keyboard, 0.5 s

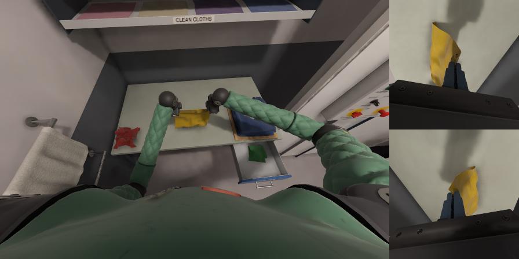R 93 670 576, -20 90 39, 9 41 -91, 3. L -112 666 556, 12 90 42, -9 -41 91, 2. Base. Head 0 58. Camera 1665, 0 85 52, 100 0 0

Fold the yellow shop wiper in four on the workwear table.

R> a3 f43 w41 k5 x3 L> a4 f43 w42 k5 x2
